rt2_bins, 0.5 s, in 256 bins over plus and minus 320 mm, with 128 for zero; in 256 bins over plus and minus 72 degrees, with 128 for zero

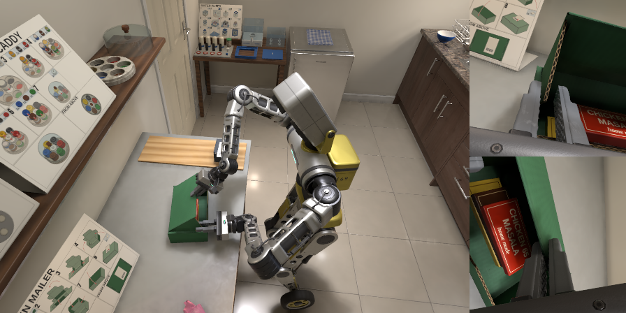R 521 25 167, 71 7 -70, 71 -3 71, 5. L 507 140 100, 100 -4 -3, -4 -100 1, 16. Base. Camera 416 799 1156, -6 -70 -71, -100 9 0

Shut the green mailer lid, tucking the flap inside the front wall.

0 125 128 122 127 113 128 208 109 146 133 128 128 128 218 128 128 128
